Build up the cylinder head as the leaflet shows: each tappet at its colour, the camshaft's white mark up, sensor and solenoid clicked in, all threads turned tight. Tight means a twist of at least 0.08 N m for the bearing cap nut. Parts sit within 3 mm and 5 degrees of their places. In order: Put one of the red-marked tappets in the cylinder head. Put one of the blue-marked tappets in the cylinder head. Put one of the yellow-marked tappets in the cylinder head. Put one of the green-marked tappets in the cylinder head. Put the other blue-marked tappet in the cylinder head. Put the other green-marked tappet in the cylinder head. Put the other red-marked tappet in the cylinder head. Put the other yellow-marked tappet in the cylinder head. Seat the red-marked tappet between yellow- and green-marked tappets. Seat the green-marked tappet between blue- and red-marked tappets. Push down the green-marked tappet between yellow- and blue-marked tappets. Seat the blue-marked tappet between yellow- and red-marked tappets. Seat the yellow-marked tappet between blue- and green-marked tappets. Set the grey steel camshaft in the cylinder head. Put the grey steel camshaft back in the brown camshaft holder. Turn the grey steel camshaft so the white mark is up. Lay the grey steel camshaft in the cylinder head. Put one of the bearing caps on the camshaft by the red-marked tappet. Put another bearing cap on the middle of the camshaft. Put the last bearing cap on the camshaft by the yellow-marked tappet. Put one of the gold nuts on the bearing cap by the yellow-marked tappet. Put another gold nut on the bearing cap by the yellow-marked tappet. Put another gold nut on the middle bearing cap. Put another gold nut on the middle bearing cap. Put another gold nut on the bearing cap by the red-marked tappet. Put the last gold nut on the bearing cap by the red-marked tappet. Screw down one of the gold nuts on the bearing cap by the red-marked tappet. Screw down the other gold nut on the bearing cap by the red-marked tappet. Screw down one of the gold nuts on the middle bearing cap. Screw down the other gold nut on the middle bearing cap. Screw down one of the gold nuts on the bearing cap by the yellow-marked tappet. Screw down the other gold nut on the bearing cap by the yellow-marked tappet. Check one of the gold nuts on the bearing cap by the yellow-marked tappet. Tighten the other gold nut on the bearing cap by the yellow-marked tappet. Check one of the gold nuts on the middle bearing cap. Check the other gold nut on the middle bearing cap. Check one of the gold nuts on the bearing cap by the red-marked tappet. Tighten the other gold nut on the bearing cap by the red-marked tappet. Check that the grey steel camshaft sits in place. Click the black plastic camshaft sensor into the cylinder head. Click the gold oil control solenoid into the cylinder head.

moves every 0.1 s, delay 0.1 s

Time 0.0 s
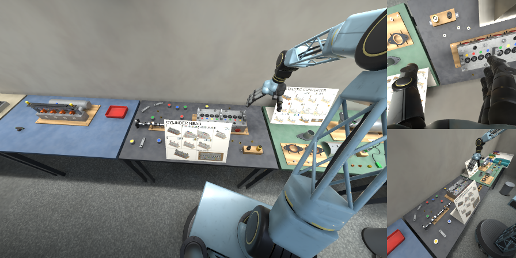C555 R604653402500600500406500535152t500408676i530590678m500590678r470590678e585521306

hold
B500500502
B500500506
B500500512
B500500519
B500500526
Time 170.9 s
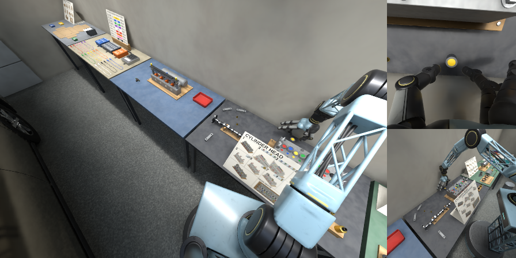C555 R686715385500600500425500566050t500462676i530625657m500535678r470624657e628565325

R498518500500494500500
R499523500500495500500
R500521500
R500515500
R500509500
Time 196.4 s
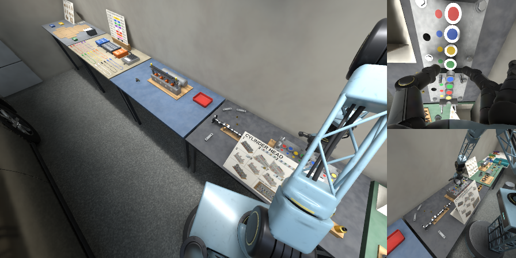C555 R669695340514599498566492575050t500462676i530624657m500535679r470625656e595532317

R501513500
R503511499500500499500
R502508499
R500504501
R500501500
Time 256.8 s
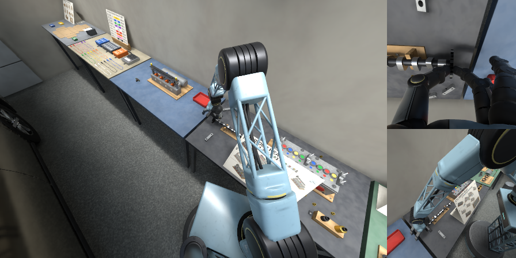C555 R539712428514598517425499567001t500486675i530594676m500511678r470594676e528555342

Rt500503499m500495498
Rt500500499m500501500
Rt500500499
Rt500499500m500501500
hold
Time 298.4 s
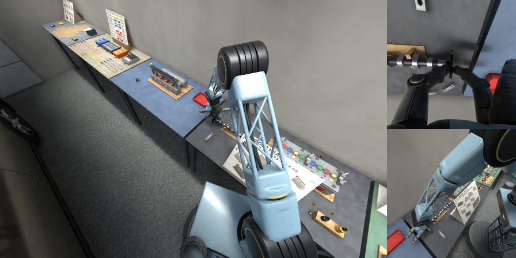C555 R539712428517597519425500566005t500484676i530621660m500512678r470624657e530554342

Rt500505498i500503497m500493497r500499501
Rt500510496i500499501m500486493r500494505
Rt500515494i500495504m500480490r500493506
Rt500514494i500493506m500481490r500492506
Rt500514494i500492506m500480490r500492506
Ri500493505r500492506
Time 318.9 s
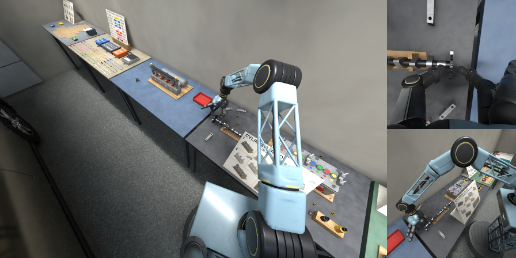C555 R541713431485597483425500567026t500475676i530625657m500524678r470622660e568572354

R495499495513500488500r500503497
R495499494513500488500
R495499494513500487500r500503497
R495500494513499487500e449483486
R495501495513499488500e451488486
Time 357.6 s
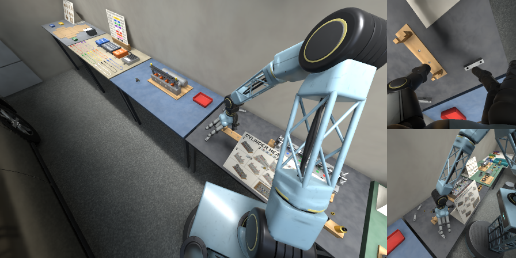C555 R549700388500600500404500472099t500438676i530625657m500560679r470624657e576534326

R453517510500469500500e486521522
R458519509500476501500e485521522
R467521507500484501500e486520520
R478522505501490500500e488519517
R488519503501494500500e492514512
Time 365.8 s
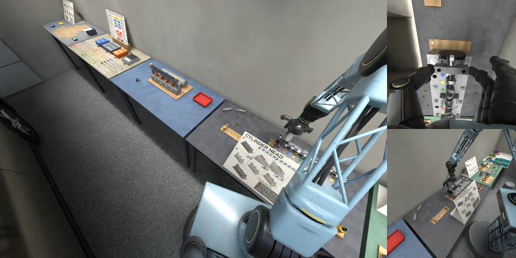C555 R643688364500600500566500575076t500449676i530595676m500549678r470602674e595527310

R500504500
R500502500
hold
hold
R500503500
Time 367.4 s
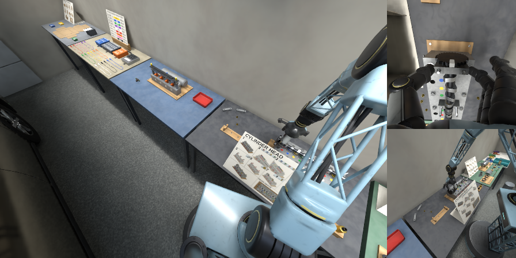C555 R643695364500600500566500575076t500449676i530595676m500549678r470602674e598531314

Rt500503500m500495500r500502499
Rt500499500m500501500r500501500
Rr500499500
Rt500499500
Rt500499500m500501500r500497502
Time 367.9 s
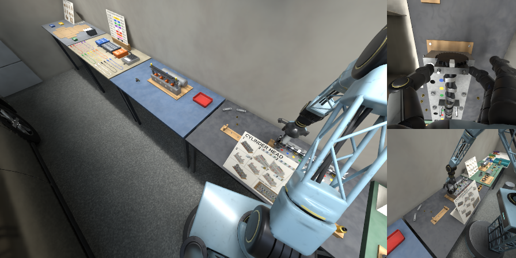C555 R643695364500600500566500575080t500447676i530595676m500551678r470601674e598531314

Rt500497500i500505498m500503500r500501500
Rt500493500i500513493m500507500r500510494
Rt500493500i500520489r500511493
Rt500495500i500519488r500515489
Rt500498500i500514490r500509493
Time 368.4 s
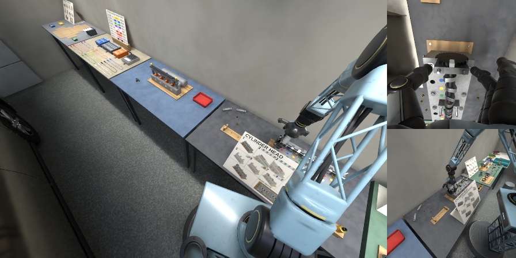C555 R643695364500600500566500575092t500441676i530611668m500557678r470610669e598531314

Ri500509492r500507494
Ri500506495r500508493
Ri500504497r500507494
hold
Ri500501499
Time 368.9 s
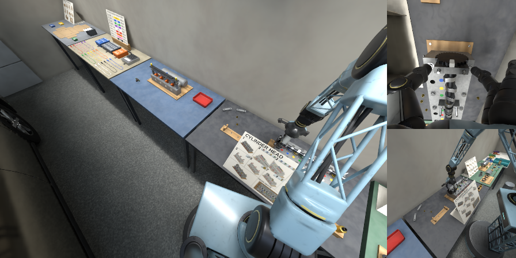C555 R643695364500600500566500575094t500441676i530624657m500558678r470623658e598531314

Rr500501499
R500499500r500501499
R498492501500499500500i500503497
R496485505500498500500t500498500m500502500
R490482514500494500500t500497500m500503500
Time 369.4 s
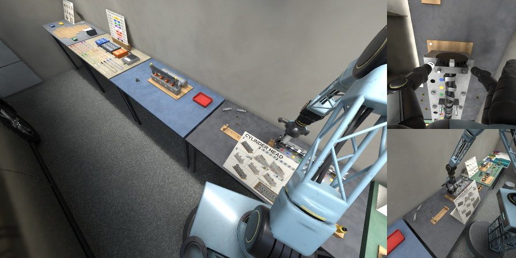C555 R642693364500600500566500576094t500440676i530622659m500558678r470624657e597531313

R483485525500489500500
R474493536500482500500
R469501544500476500500
R467509547500471500500
R466512548500468500500
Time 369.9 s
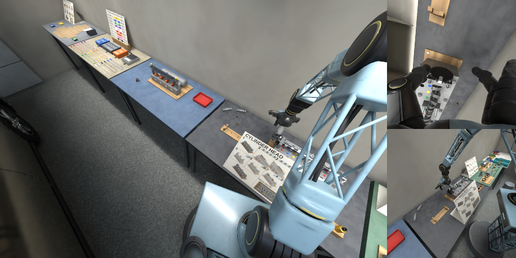C555 R630689382500600500539500592099t500438676i530622659m500560678r470625657e592530316

R467513547500466500500
R466512547501464500500e497521523
R467513546501463500500
R468512545501463500500
R469512545501463500500
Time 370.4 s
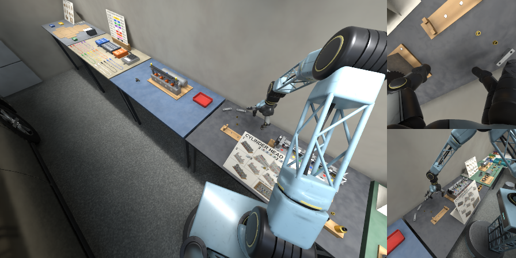C555 R612696407500600499472501596099t500438676i530622659m500560678r470625657e590542329

R469512544501463500500
R469512545501463500500
R468512545501463500500
R468513546501463500500
R467513547501465500500
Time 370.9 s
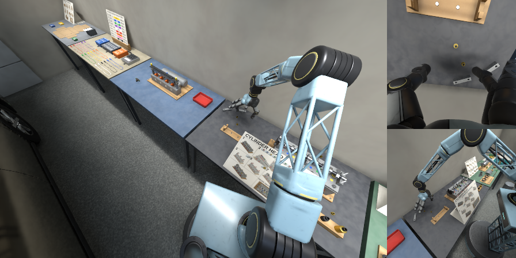C555 R595703432500600499416500554099t500438676i530622659m500560678r470625657e591558341

R467513547501467500500
R468512545501470500500
R471511541501476500500
R474511536501481500500
R479511529501486500500
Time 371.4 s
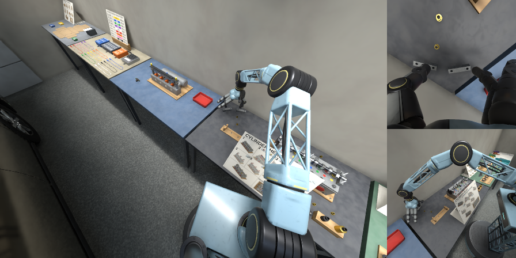C555 R578709456500600499400500502099t500438676i530622659m500560678r470625657e586581354

R484512522501491500500
R490512514501495500500
R495511507
R499506503501499500500
hold
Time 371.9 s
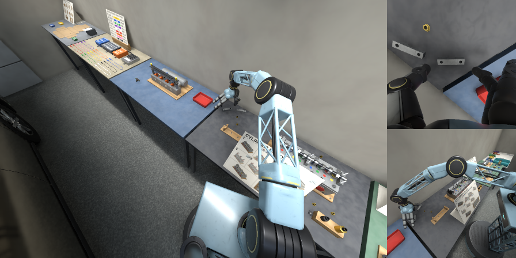C555 R572715464500600499401500489099t500438676i530622659m500560678r470625657e580596360

hold
hold
R500500500
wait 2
R500510499500497500500
R501520498500494500500
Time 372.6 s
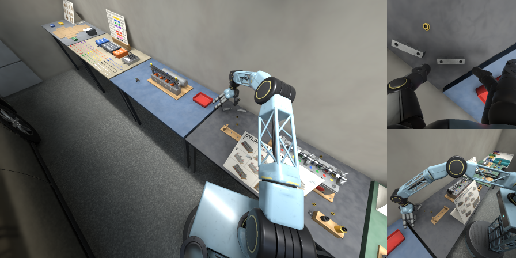C555 R572715465500600500401500488099t500438676i530622659m500560678r470625657e580596360

R501525498
R501521499
R500516499
R500509500
R500503500
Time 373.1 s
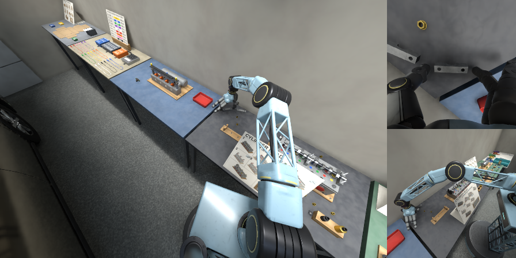C555 R572726464500600500401499483099t500438676i530622659m500560678r470625657e580603362

R500501500
R500500500500499500500t500503500i500502498m500498500
Rt500506500m500495500
Rt500510500m500491500
Rt500510500m500489500
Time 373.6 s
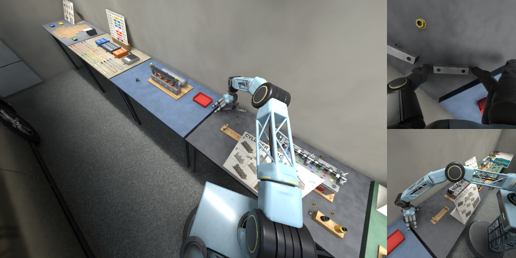C555 R572727464500600500402500482095t500440676i530622660m500558678r470625657e580604362

Rm500489500
Rt500506500m500495500
Rt500501500
Rt500505499i500500499m500490499r500495504
Rt500510499i500496503m500482498r500493506
Rt500511499i500493505m500481498r500492506
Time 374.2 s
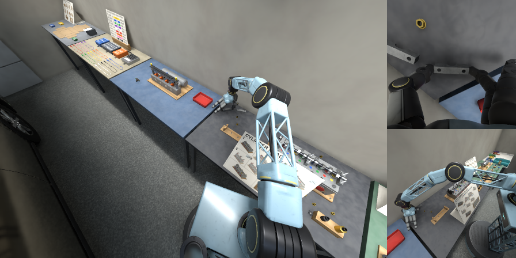C555 R572727464500600500402500482078t500448676i530621661m500550678r470623658e580604362

Rt500513499i500494504m500480497r500492506
Rt500514499i500497502r500492506
Ri500499500r500492505
Rr500492505
Rr500492505
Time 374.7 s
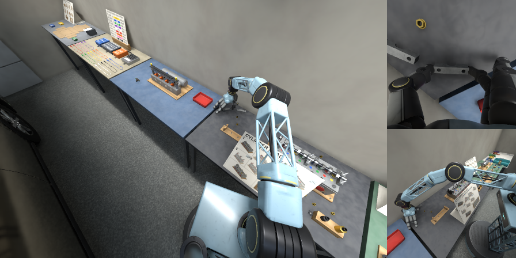C555 R572727464500600500402500482076t500448676i530606672m500548678r470611667e580604362

R500499500t500513499i500504497r500492505
R501492498r500492504
R503484496500501500500r500491504
R508475490500504500500
R515471482500506500500
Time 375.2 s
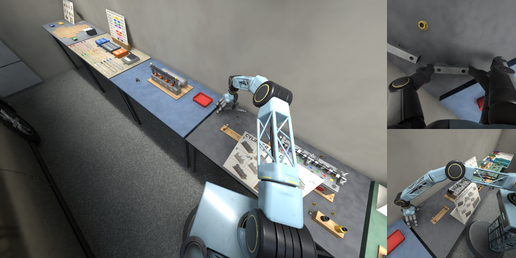C555 R572724463500600500401500483076t500448676i530602674m500548678r470598674e581600361

R524470472500510500500
R530471463500514500500
R534475458500517500500
R535478456499520501500
R536481455499523501500
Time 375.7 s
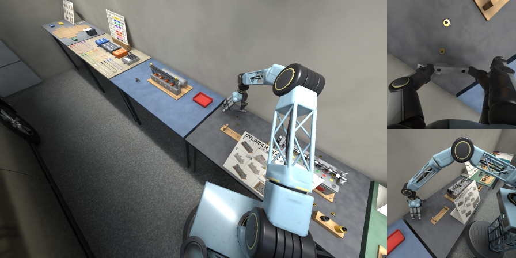C555 R585709447501600501400500504076t500448676i530602674m500548678r470595676e590575351

R537481455499525500500
R537481455499526500500
R536481455499526501500
R536482455499527501500
R537481455499529500500
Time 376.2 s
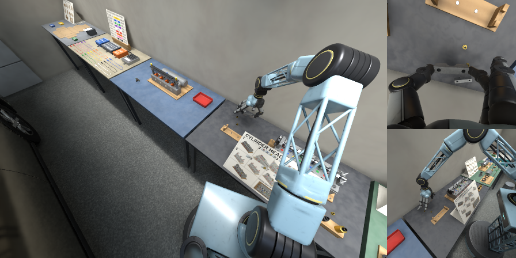C555 R605699423500600501413499549076t500448676i530602674m500548678r470595676e597553335

R535481456499530500500
R535482456499530501500
R536482456499530501500
R537481455499530500500
R535481456499529500500
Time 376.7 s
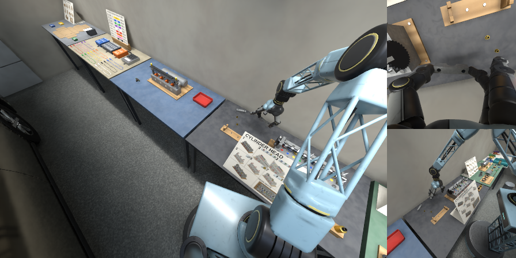C555 R625689399500600501453499588076t500448676i530602674m500548678r470595676e599537320

R535482456499529500500
R536482456499529500500
R537481456499528500500
R536482455499527500500
R537484455499526500500
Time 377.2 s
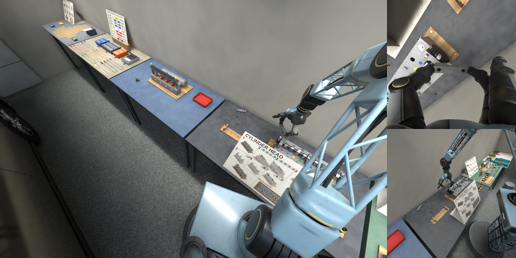C555 R644679375500600501506499600076t500448676i530602674m500548678r470595676e600527306

R537485455500525501500
R537488454500524501500
R537493453499522500500
R536499456499519500500
R531508462499515500500
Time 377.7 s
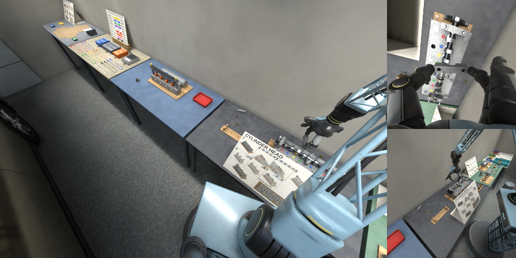C555 R664672350500600501551500586076t500448676i530602674m500548678r470595676e603521295

R525517468499511500500
R517523479500507499500
R509524489500503499500
R504520495
R502514498500500500500
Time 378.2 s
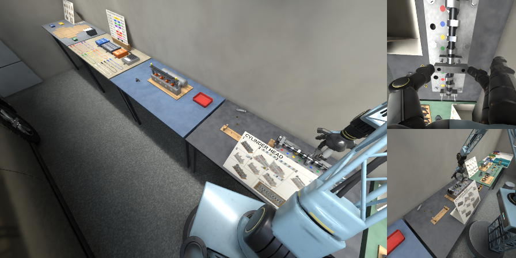C555 R676681335500600500566500575076t500448676i530602674m500548678r470595676e611525294

R500507499
hold
hold
hold
hold
